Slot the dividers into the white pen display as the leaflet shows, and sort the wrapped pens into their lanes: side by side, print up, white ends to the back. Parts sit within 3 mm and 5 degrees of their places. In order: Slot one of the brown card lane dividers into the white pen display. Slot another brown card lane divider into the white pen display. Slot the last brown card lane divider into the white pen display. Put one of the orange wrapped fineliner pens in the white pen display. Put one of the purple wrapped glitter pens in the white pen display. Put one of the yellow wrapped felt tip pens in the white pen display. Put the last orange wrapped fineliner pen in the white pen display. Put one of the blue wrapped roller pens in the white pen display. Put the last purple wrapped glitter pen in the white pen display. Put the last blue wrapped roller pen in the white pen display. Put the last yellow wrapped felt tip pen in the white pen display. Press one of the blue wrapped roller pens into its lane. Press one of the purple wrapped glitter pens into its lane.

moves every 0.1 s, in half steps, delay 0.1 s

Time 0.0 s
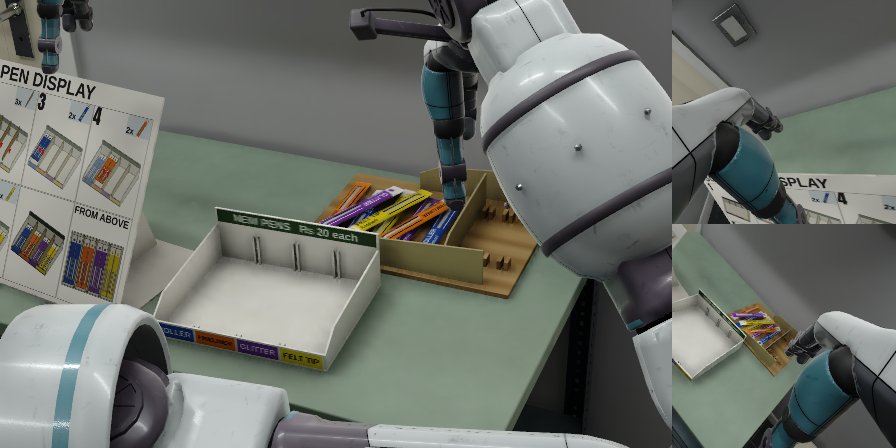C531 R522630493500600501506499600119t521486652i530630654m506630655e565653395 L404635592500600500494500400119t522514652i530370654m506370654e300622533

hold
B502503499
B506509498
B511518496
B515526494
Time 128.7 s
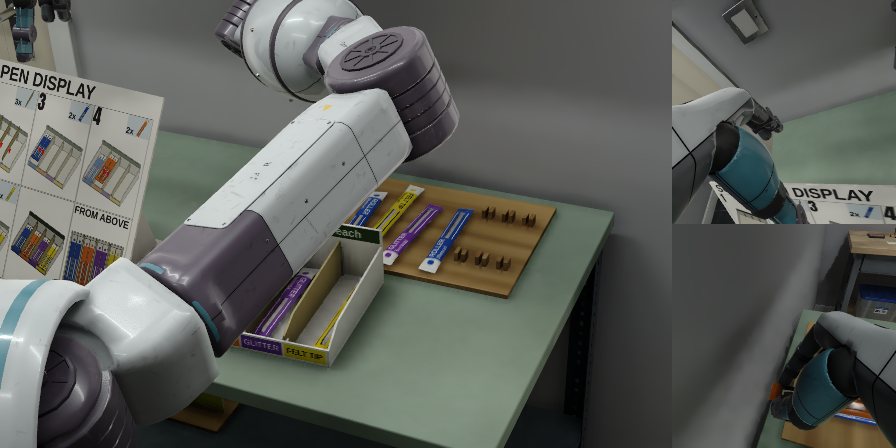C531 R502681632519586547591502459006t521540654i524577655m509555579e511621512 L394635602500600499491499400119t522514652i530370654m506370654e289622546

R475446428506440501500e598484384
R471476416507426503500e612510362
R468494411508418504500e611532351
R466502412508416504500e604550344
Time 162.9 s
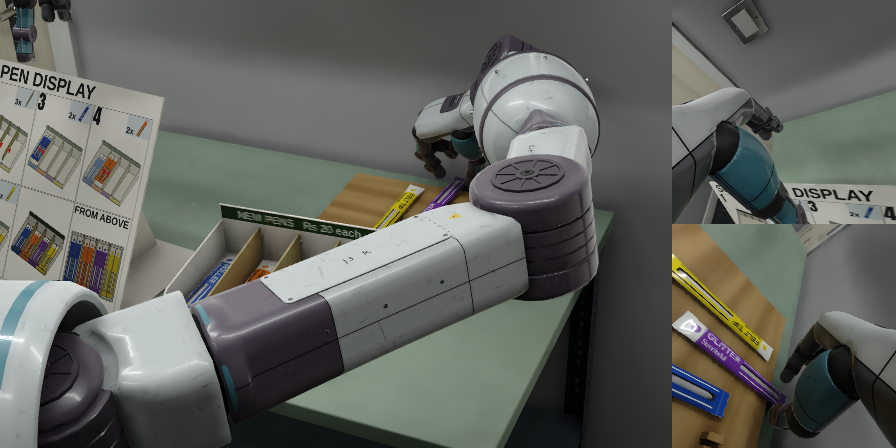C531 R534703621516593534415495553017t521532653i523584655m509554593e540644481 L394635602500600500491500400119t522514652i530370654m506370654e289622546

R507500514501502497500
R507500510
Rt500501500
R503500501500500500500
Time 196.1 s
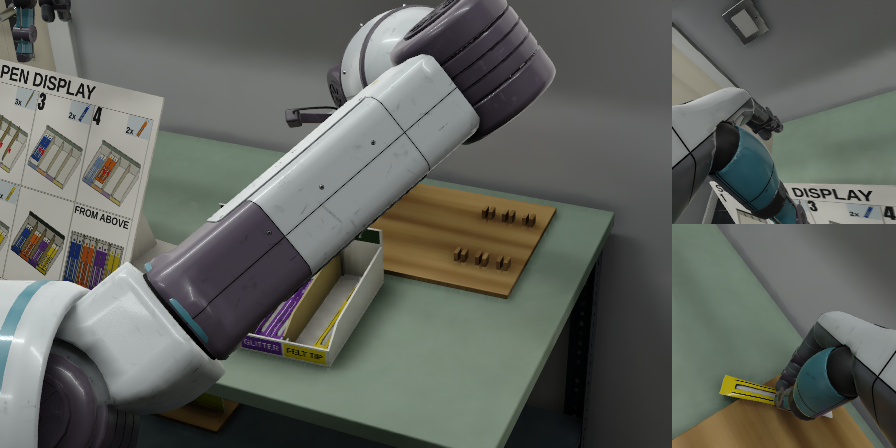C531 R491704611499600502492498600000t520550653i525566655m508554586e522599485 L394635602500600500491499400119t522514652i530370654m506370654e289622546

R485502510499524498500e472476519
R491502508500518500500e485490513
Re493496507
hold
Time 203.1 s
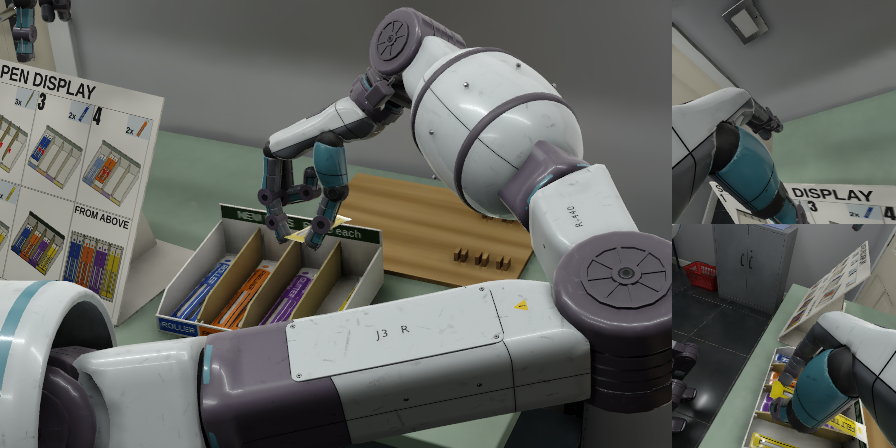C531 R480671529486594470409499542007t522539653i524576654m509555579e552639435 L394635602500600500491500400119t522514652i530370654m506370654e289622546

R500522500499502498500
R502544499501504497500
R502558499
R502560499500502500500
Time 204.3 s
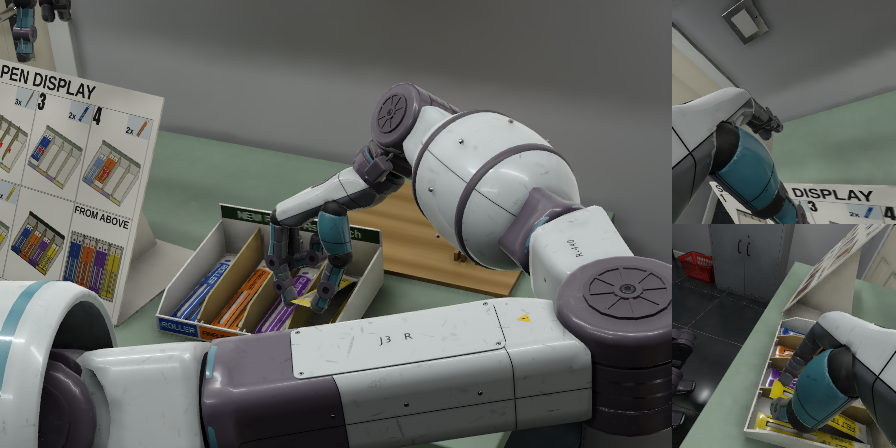C531 R481695529487594470411502545007t522539653i524576654m509555579e553645433 L394635602500600500491500400119t522514652i530370654m506370654e289622546

hold
R500500500
hold
hold
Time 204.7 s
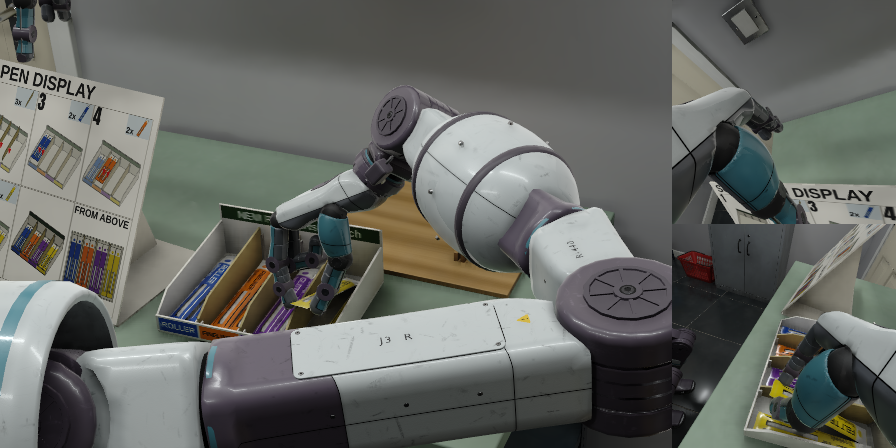C531 R481695529487594470411502545007t523539652i523577654m509556579e553645433 L394635602500600500491500400119t522514652i530370654m506370654e289622546

R500500500503498501500
R500498500504494499500
hold
hold
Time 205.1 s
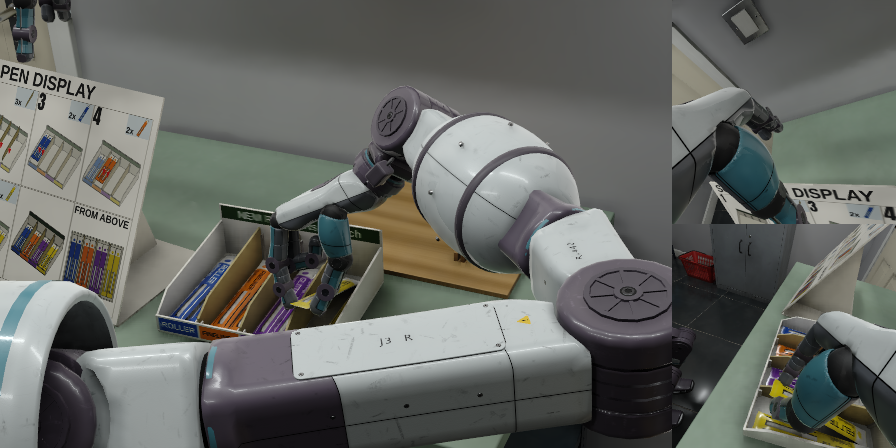C531 R481695529488595471409501542007t523539652i523577655m509556579e553645433 L394635602500600500491500400119t522514652i530370654m506370654e289622546

hold
R501500502500498500500
R501500502498494501500
hold
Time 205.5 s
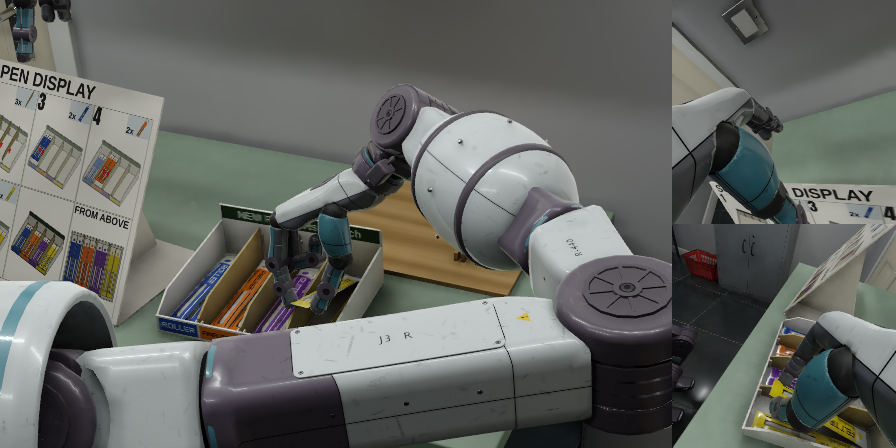C531 R481695530488595471409501541007t523539652i523577655m509556579e552644434 L394635602500600500491500400119t522514652i530370654m506370654e289622546

hold
Rt501512497i502487497
hold
Rt500509498i501490498
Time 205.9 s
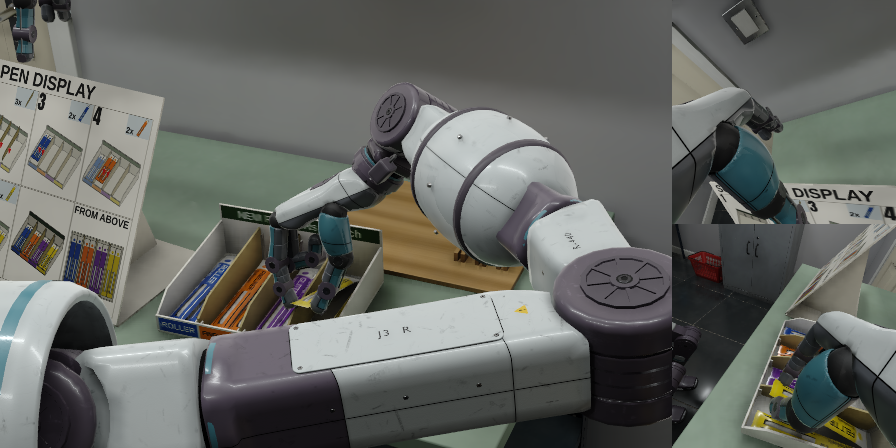C531 R481695530488595470408501540007t523539653i523577655m509556579e552644434 L394635602500600500491500400119t522514652i530370654m506370654e289622546

Rt500503499i500497499
Rt500500499i500501500
hold
Rt501500500i500501500
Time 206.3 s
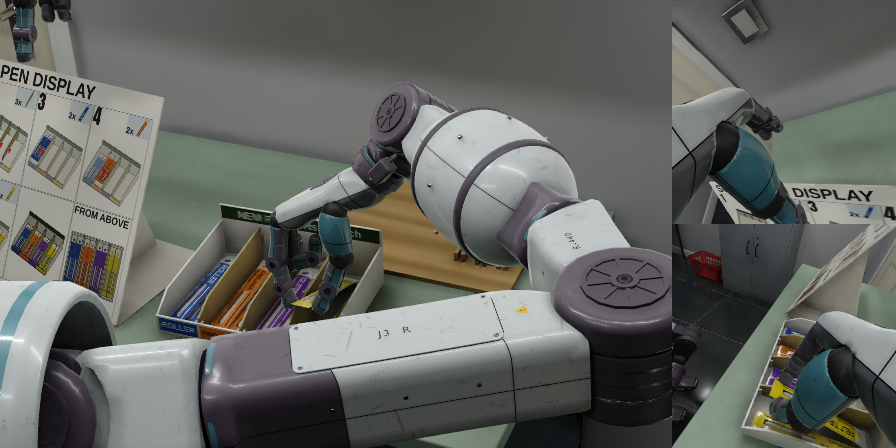C531 R481695530488595470408501540009t523538652i523579655m509556579e552644434 L394635602500600500491500400119t522514652i530370654m506370654e289622546

Rt501499500i500501499
Rt501497500i500502499
Ri499503499
Rt500498500m500500501
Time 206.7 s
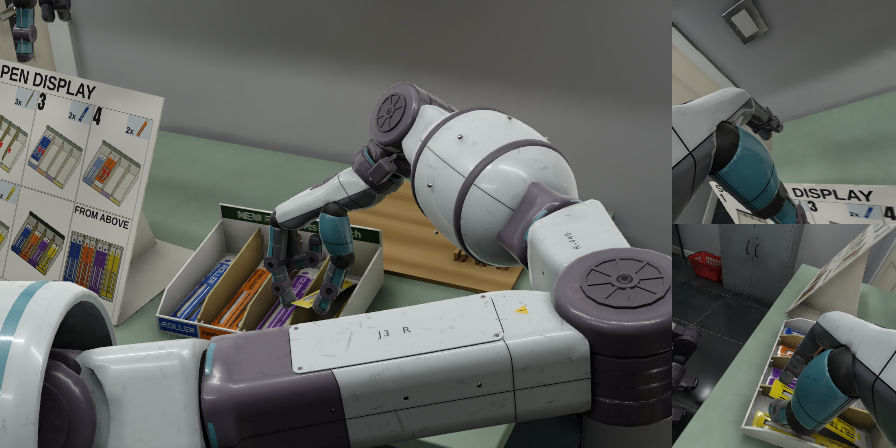C531 R481695530488595470408501540012t523536652i523581654m509556579e552644434 L394635602500600500491500400119t522514652i530370654m506370654e289622546

Rt499499501m500499506
Ri500501501m500498509
Rt498499501m500498509
Rm500500506
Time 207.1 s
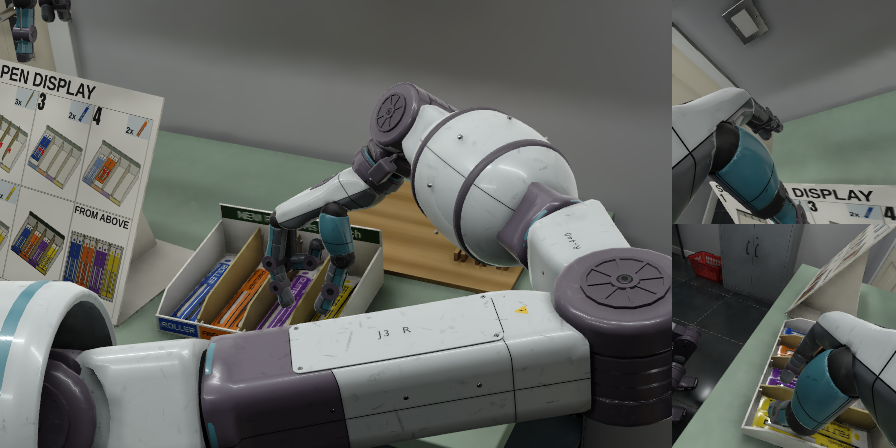C531 R481695530488595470408501540014t522534653i523583655m509554587e552644434 L394635602500600500491500400119t522514652i530370654m506370654e289622546

R500496500t499499500m500501505
R498476501502500499500m500500503
R493452505502500496500t500499500m500500503
R478430518505498489500t500496500i499504500e494460526
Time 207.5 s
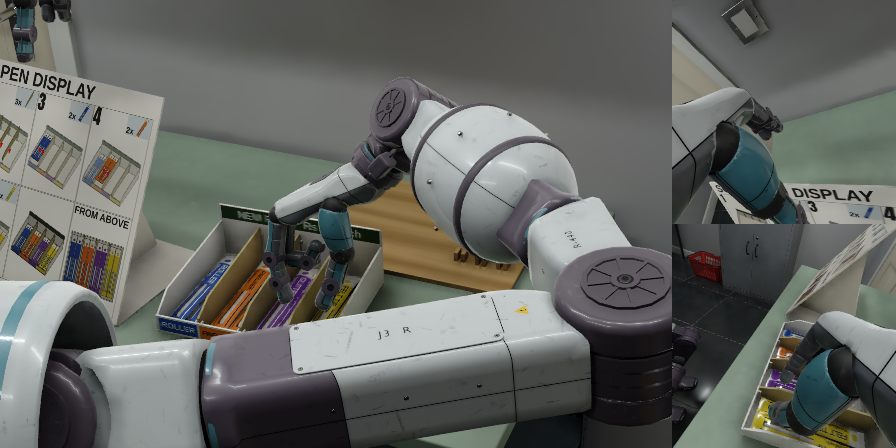C531 R480690530489595471408501540015t522533653i523583655m509554592e552642435 L394635602500600500491500400119t522514652i530370654m506370654e289622546

R459422533509496482500t500492500i499507500e487434548
R442420550515494473500t500489500i499510500e480412562
R434426555517496469500t500489500i499511500e468396570
R432432556518496470500t500489500i499511500
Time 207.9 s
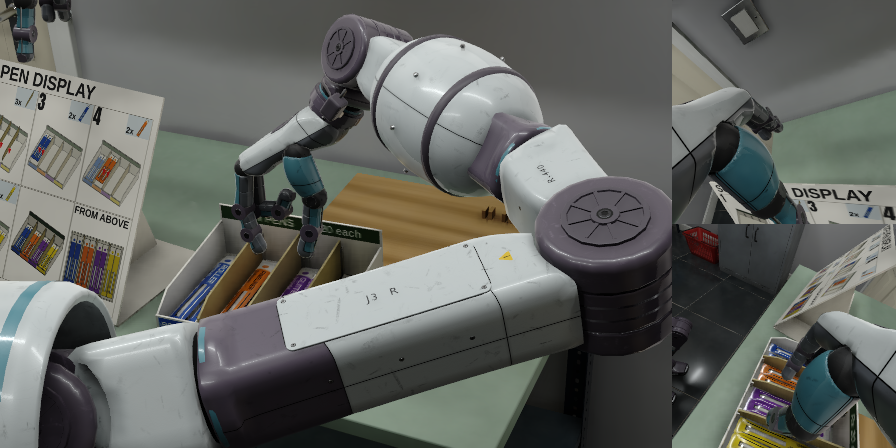C531 R471675539506598480408513538030t521523653i522593655m509554593e548626446 L394635602500600499491499400119t522514652i530370654m506370654e289622546

R440440551518498473500t500490500i499510500
R454454539514498478500
R471470525510500486500
R486486512505500494500
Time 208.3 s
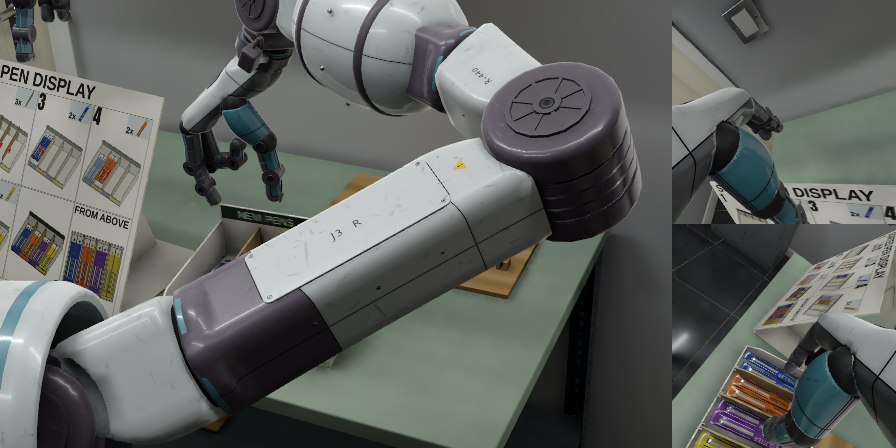C531 R461665547522597489411524538044t521514653i521603655m509554593e540609456 L394635602500600499491499400119t522514652i530370654m506370654e289622546

hold
hold
hold
Ri500501499
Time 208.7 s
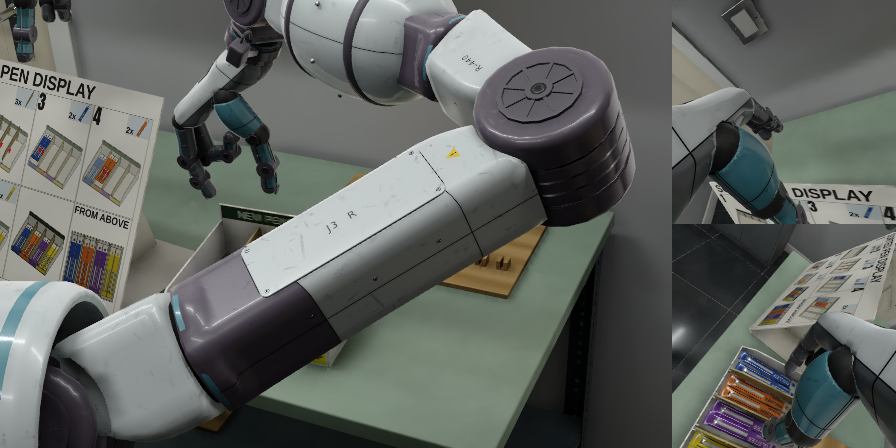C531 R461664548522597490411524539045t521513653i521603655m509554593e540608456 L394635602500600500491500400119t522514652i530370654m506370654e289622546

Rt519507501i501511499m499501507
Rt553536492i505538491m498514538
Rt567565473i508555480m496566561
Rt548586451i513555472m498619535
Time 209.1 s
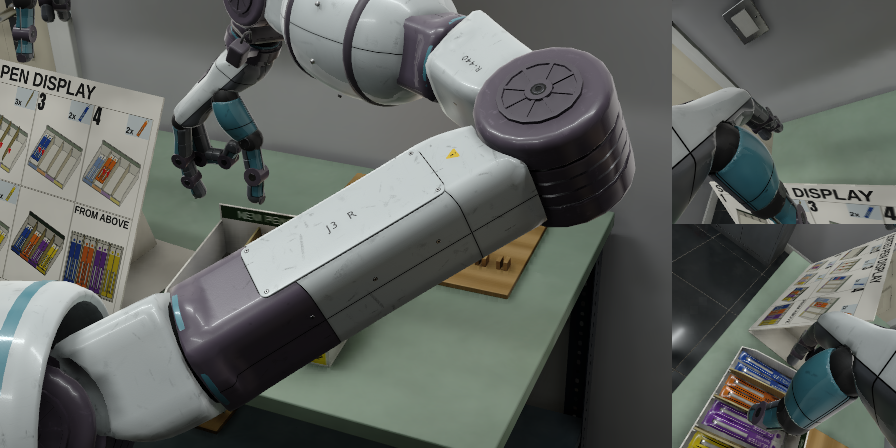C531 R461664548522597490411524539040t572543648i525638647m507569633e540609456 L394635602500600500491500400119t522514652i530370654m506370654e289622546

Rt497587444i511538474m500620494
Rt481558459i509519484m501574471
Rt485523484i504506494m501515490
Rt495501501i502496504m500490508
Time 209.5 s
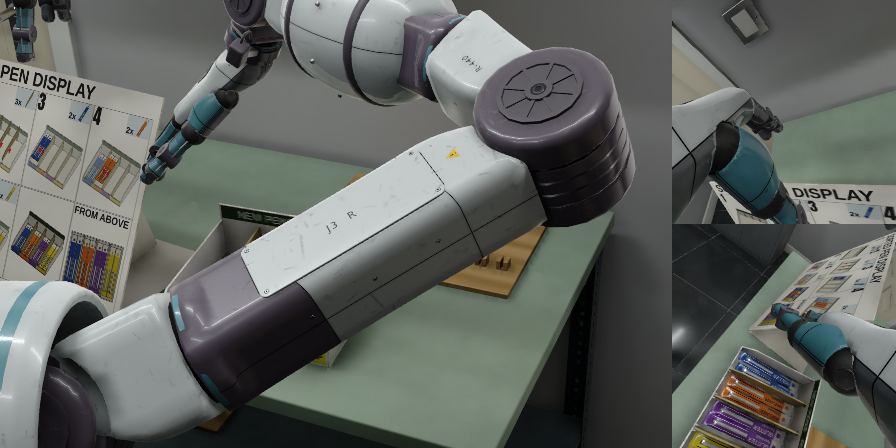C531 R461664548522597490411524539033t576627591i537675622m506685631e540609456 L394635602500600500491500400119t522514652i530370654m506370654e289622546

Rt496489513i502483515m500435526
Rt487482520i503475520m501383495
Rt475476521i503473519m501384446
Rt474481513i502482511m501430429
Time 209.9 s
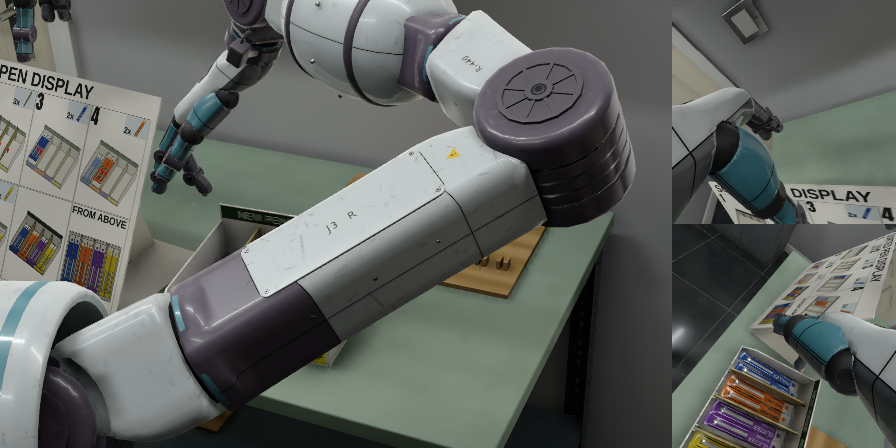C531 R461664548522597490411524539000t564609612i540651642m507567633e540609456 L394635602500600500491500400119t522514652i530370654m506370654e289622546

Rt480488507i500489506
Rt491494501i499491504m500498485
Rt497496501m500500492
R498502501500504500500m500502494
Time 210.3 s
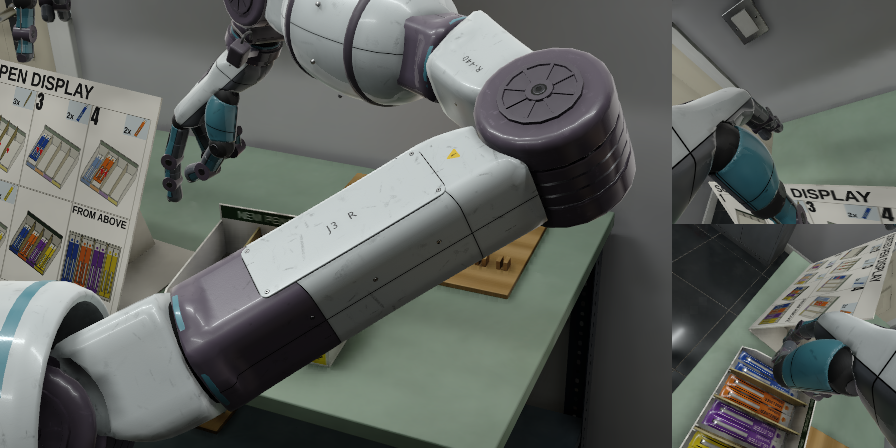C531 R461664548522597490411524539000t544597617i540637649m507549584e540609456 L394635602500600500491500400119t522514652i530370654m506370654e289622546

R492506498501518497500t499498500
R484512494501534497500t500499500
R475518488498554497500
R471522486498570497500
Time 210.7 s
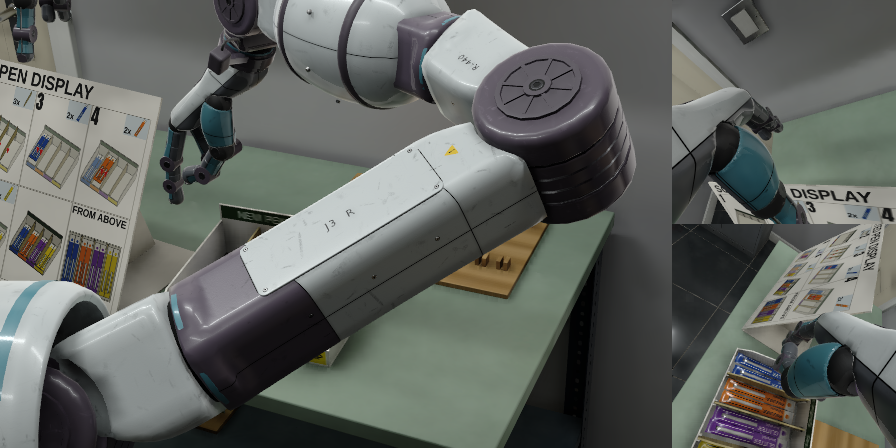C531 R458667547521596484422526557000t544595617i540636649m507550580e539606455 L394635602500600500491499400119t522514652i530370654m506370654e289622546

R467524484498578497500
R465526485498578497500e478454496
R467526484496578498500e472450505
R467528484496578498500e465442509
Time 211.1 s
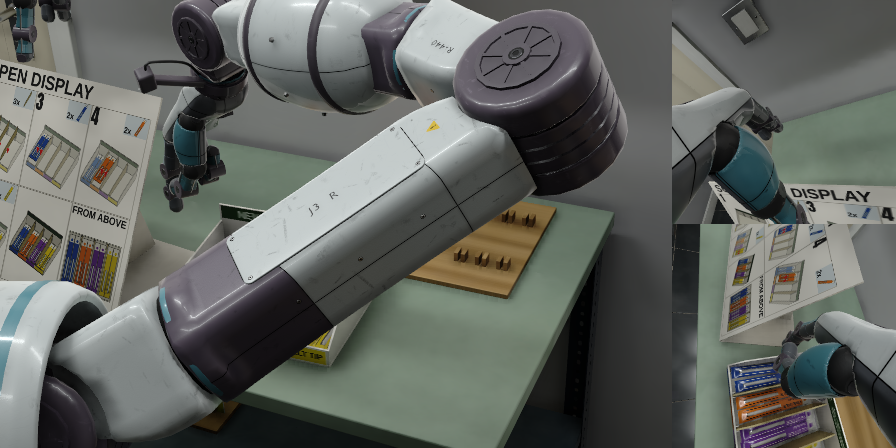C531 R451672543511595472465530589000t544595617i540636649m507550580e535597454 L394635602500600500491499400119t522514652i530370654m506370654e289622546

R469526483496580498500e457436512
R469528483496578498500
R470530484497574499500
R473534485497566499500
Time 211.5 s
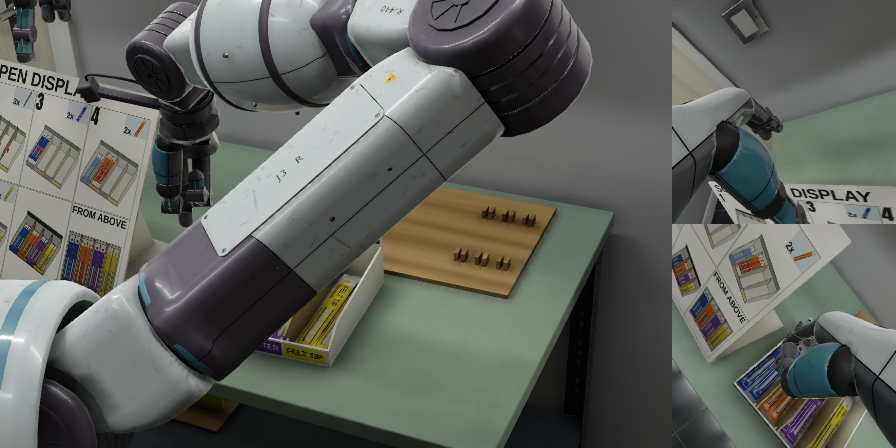C531 R444678539495594467516533593000t544595617i540636649m507550580e525584458 L394635602500600499491499400119t522514652i530370654m506370654e289622546

R483536490498544501500
R494536495498520501500
R499524498500506500500
hold
